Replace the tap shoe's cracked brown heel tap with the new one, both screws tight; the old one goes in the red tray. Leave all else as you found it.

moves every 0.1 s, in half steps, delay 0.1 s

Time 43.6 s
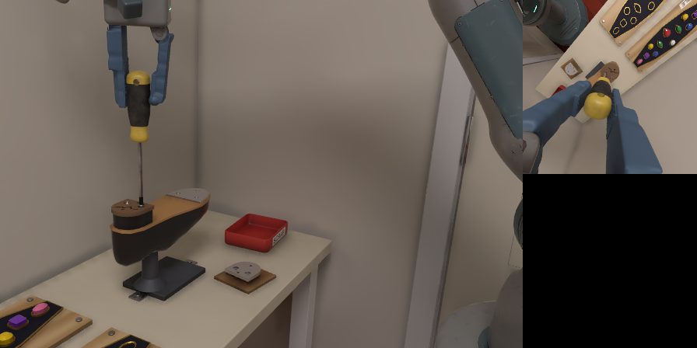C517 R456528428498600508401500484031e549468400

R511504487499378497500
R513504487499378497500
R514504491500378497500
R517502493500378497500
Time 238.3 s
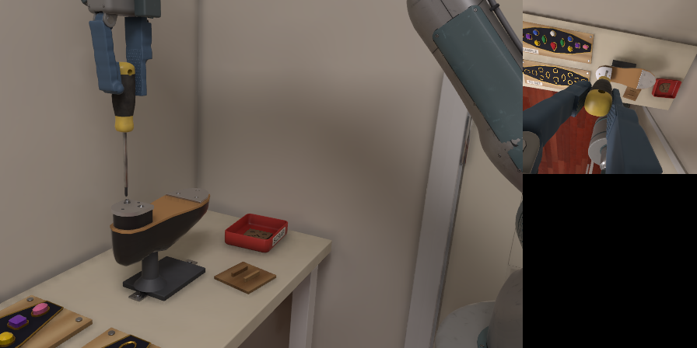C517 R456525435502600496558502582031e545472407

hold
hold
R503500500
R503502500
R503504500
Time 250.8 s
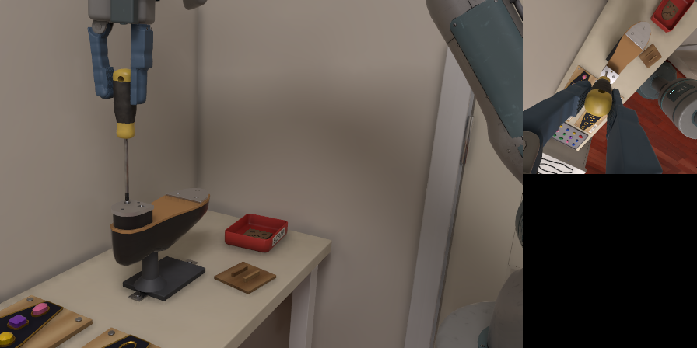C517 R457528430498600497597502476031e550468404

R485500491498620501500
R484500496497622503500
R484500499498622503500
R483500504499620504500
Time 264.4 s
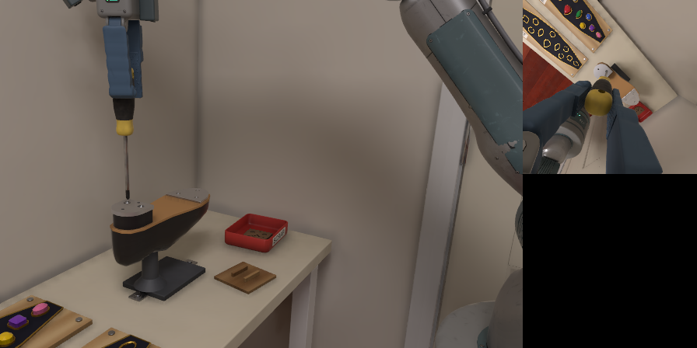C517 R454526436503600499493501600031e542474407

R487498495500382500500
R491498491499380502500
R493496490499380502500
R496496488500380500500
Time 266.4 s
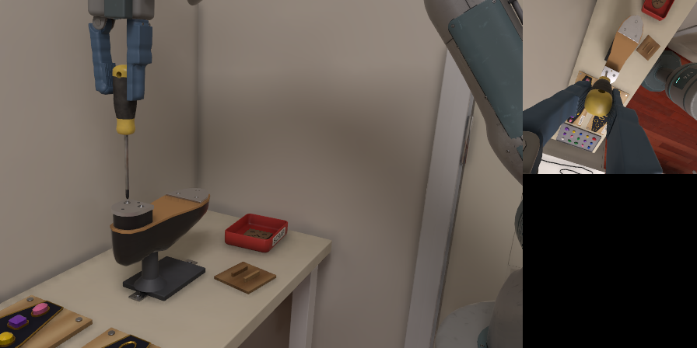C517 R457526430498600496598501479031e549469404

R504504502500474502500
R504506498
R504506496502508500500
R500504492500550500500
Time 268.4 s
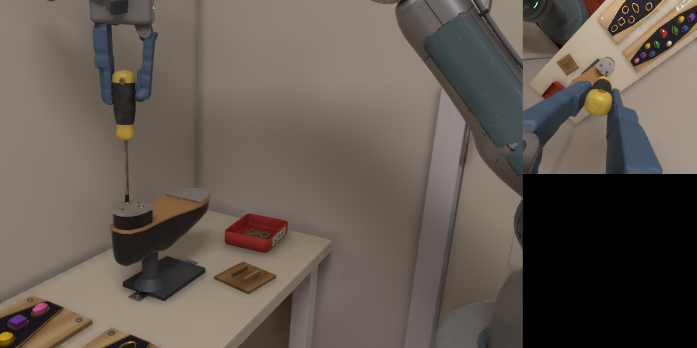C517 R450528433501600503400501501031e540476405

R516500512502620499500
R519500510500620500500
R521500505500622500500
R520500502500622500500
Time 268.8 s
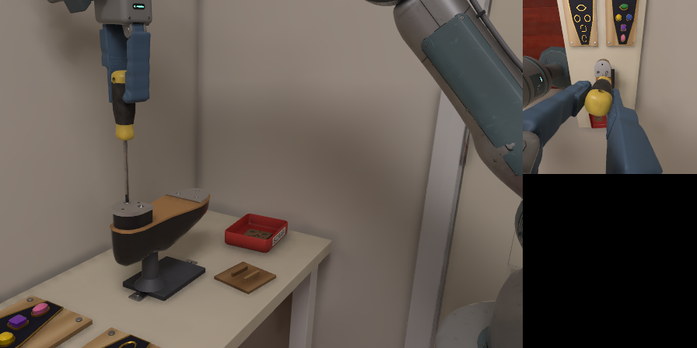C517 R452528436503600500447502585031e541475407

R518500498501612498500
R510500497500570498500
R506500500500526498500
hold
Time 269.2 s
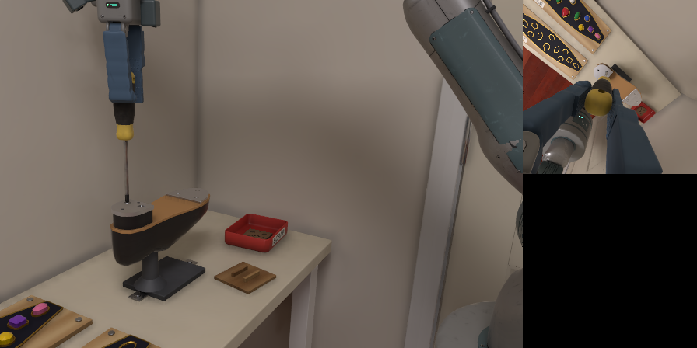C517 R455528436503600498510502600031e543474407

R502500500500500500500
hold
R502498500
R502492502500496500500
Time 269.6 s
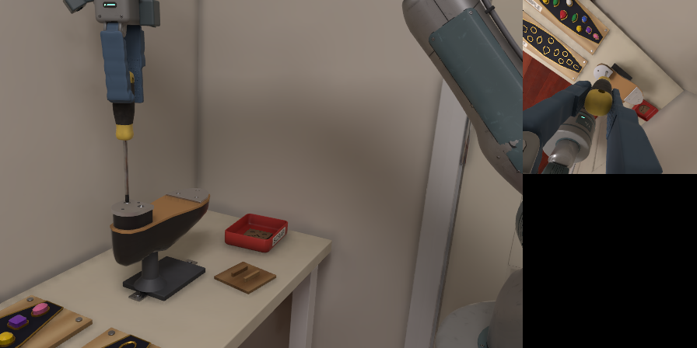C517 R455528436503600498511501599031e543474407

R502484502500484502500
R496484501500448502500
R490490499500410502500
R486498498500388500500
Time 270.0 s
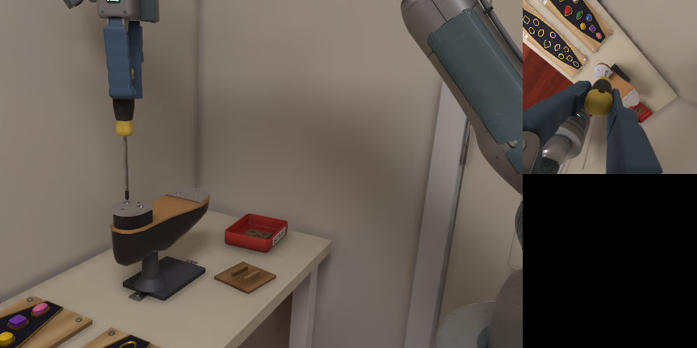C517 R454527436503600499493501600031e542474407

R487498495500382500500
R491496491501380503500
R493496490500380503500
R497496487501380502500
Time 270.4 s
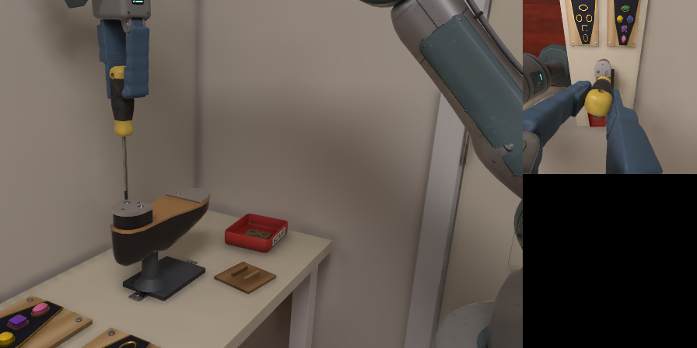C517 R451527434502600502414501551031e540476406

R498498486500380500500
R501496484500380500500
R502496484500380500500
R508498486500380500500
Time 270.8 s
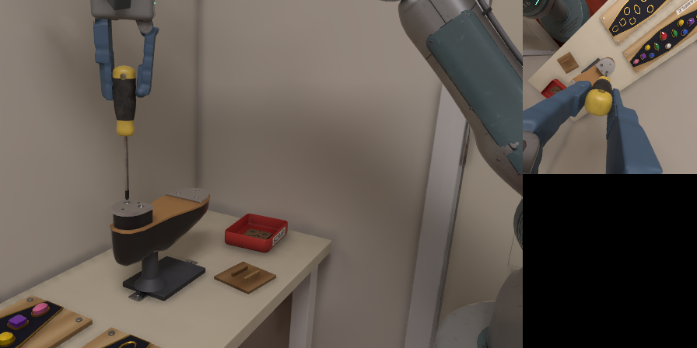C517 R450527432499600504403500476031e541474404

R511498488500380500500
R516498490501380498500
R517496492502380499500
R517496494500380500500
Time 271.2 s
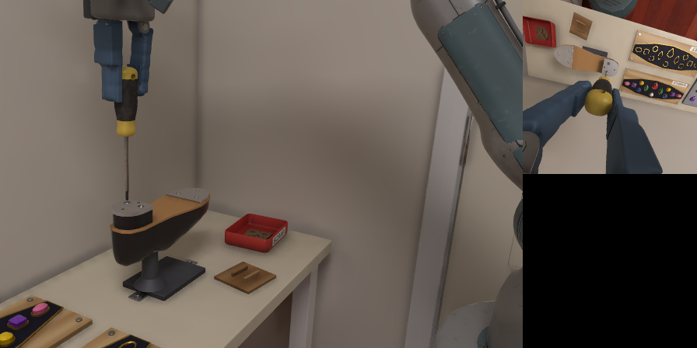C517 R451527429497600502458501409031e545471403

R520496497500380500500
R520496502502380500500
R519498505504380501500
R516498508502380501500
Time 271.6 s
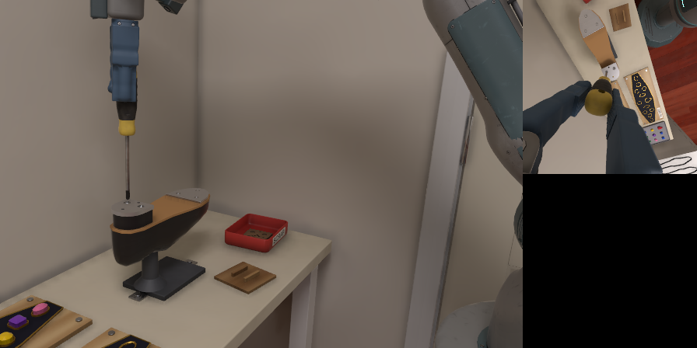C517 R454527428496600499545500410031e548469403

R515496511502380501500
R512496514503380500500
R511498512503388501500
R506498507502428501500
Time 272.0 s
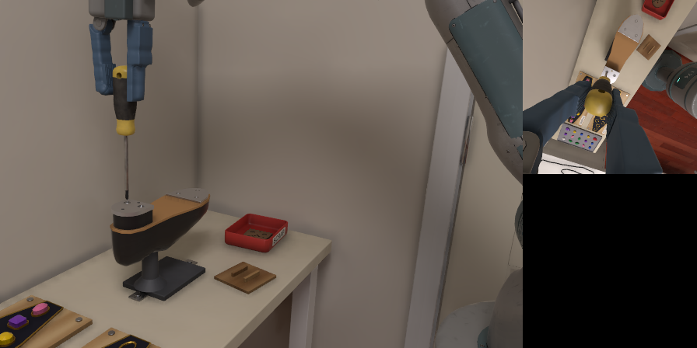C517 R457527430498600496598501478031e549469404

hold
R504496500500496502500
hold
R504496500500500500500
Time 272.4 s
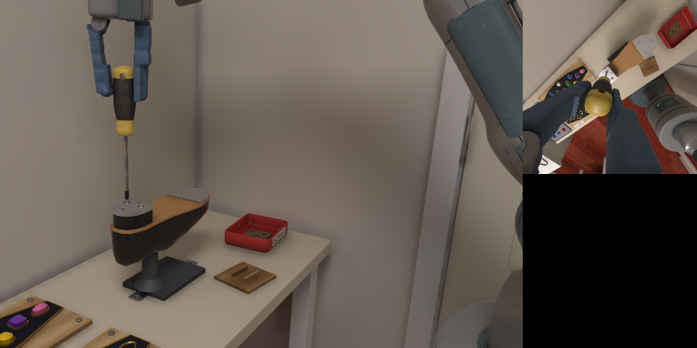C517 R458527431499600496599502510031e549469404

hold
R502498500
R502500500
R502504500
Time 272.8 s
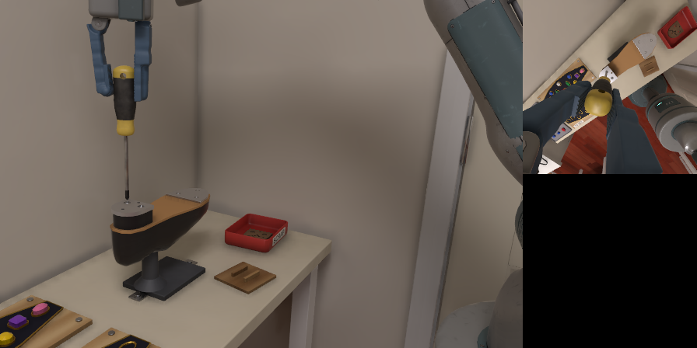C517 R457527431499600496599501510031e549469404

R502508500500498500500
R502508498500506500500
R500504492498550500500
R496502486498594502500
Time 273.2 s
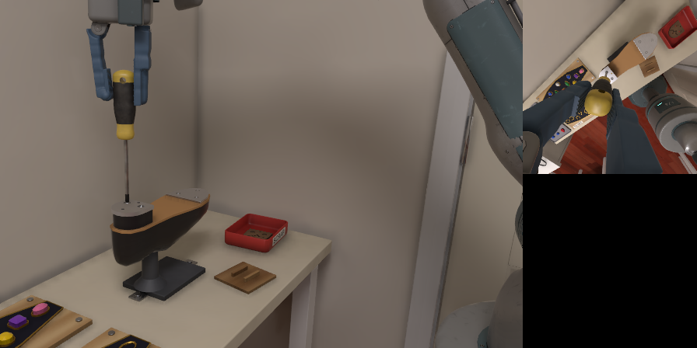C517 R457528431499600496600501509031e549469404

R492502485498616500500
R487502488498620501500
R486502492498622501500
R485502495497622503500
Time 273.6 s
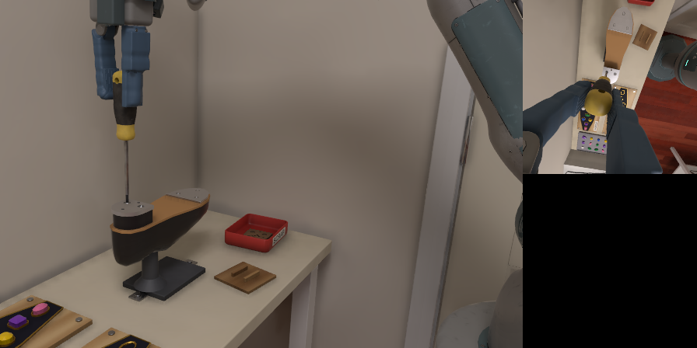C517 R456528428497600499578501437031e549469403

R484502502496622502500
R483502504497622501500
R487502508498622502500
R489502511500622502500
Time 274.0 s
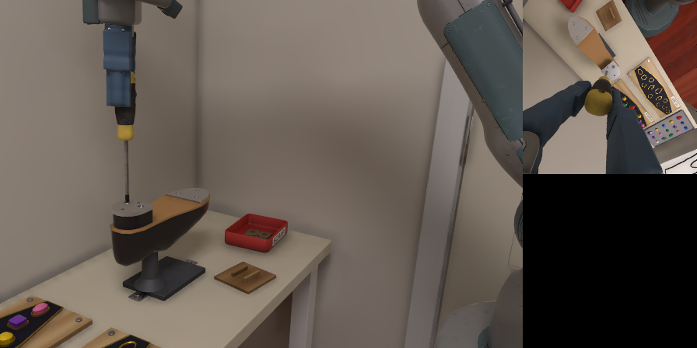C517 R451528428498600501488501401031e544472403

R492502515499622502500
R494502517499620503500
R499502520500620503500
R503502520502622501500
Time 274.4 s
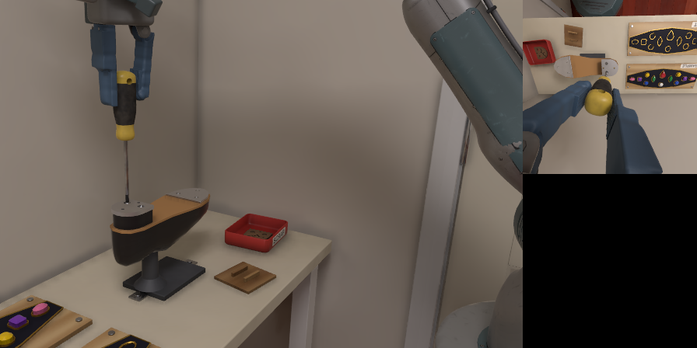C517 R449528431500600503415501447031e541475404

R507502518500622500500
R511502518500622500500
R515502515502622500500
R516502512502622499500
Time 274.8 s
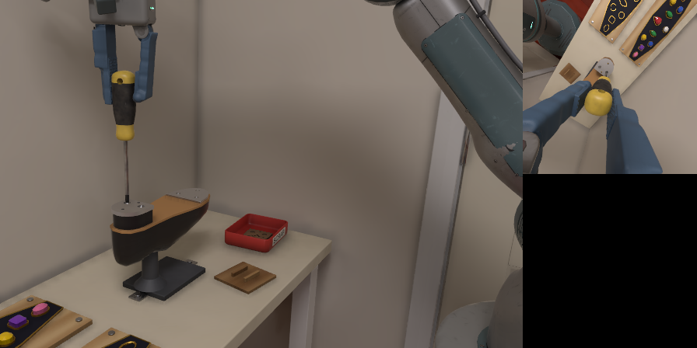C517 R450529434502600502406501533031e540476406

R518502508500622500500
R521502506500618500500
R516502502501592498500
R511502500501564498500
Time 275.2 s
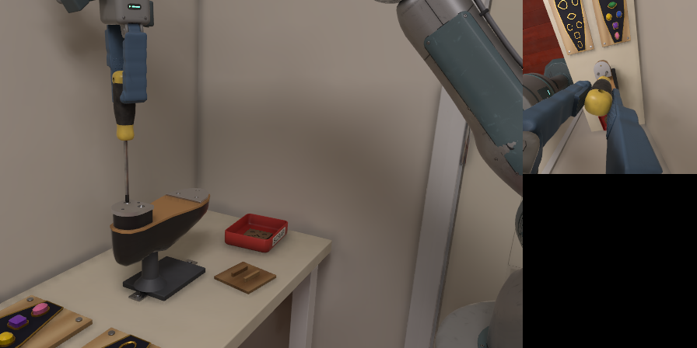C517 R453529436502600500454501589031e542475407

R502498501500490500500
hold
hold
hold
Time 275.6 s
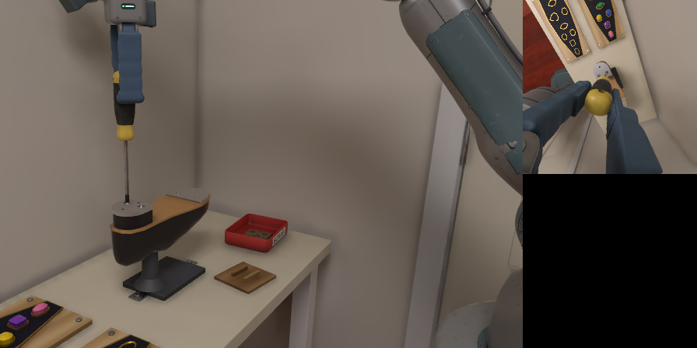C517 R453529436503600500462501593031e542474407

hold
R503488499
R503480499500498500500
R504472499497488501500
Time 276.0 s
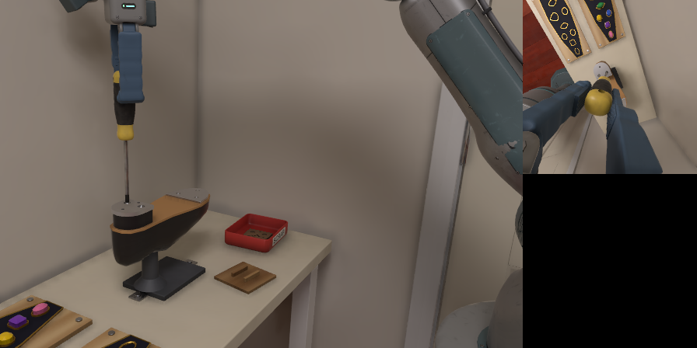C517 R453528436502600500462501593031e542474407

R504472501495474502500
R499478504492446510500
R495490509490422515500
R493500510491406520500
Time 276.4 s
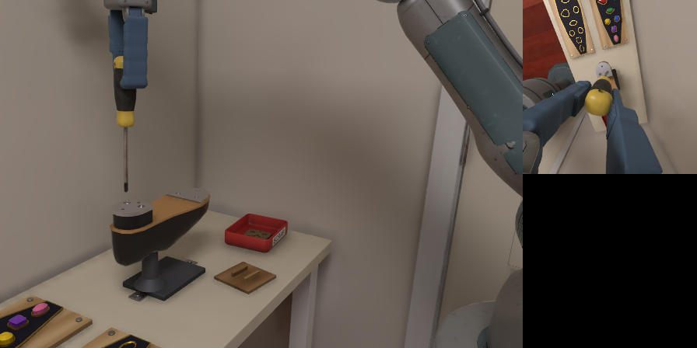C517 R452523436499600496437503577031e543474409

R489508512493400524500
R488514514494400529500
R488520516497400532500
R488526517500400533500
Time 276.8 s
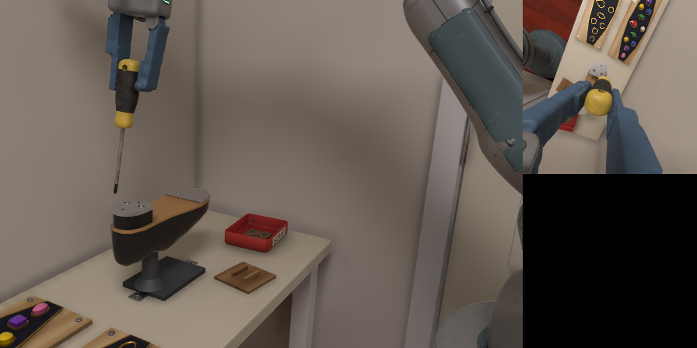C517 R450526439487598485402489516031e546473412

R487528517505400534500
R487532517507402537500
R487536516507402538500
R489540518509402540500
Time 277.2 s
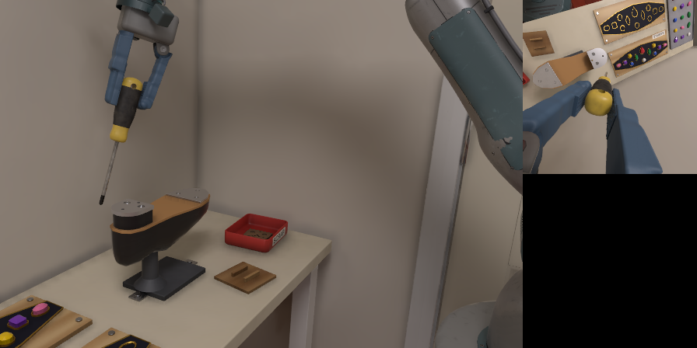C517 R447532442477594476417468454031e547473415

R488544519512404541500
R488548516513406542500
R487554515514406545500
R486562517514406548500
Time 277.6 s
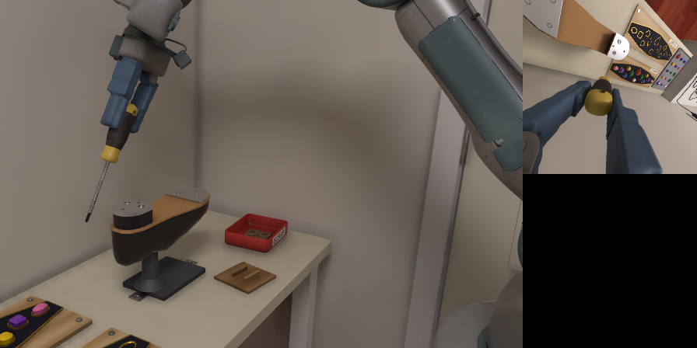C517 R443543446471588462488457410031e543479423

R488570518514408550500
R488580516516412553500
R490586515519416556500
R493584511518432550500
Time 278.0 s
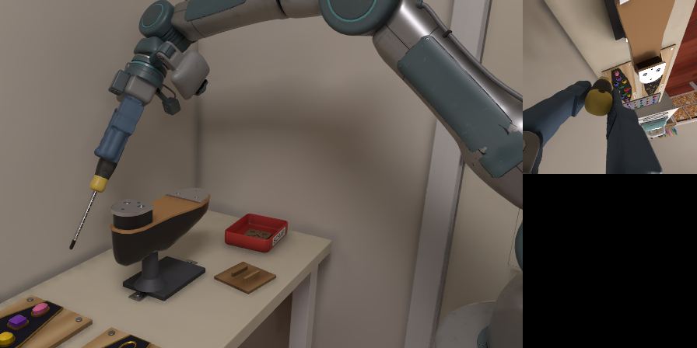C517 R440558450469581451553472420031e539487430

R496574505515450541500
R498554501511470527500
R503536501506486513500
R507524507
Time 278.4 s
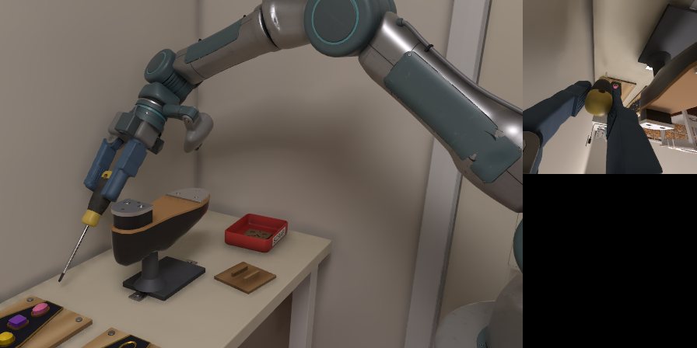C517 R439574451466576445584499446031e535493435

R510520515
R512522523501500497500
R514530526
R516540530502502496500
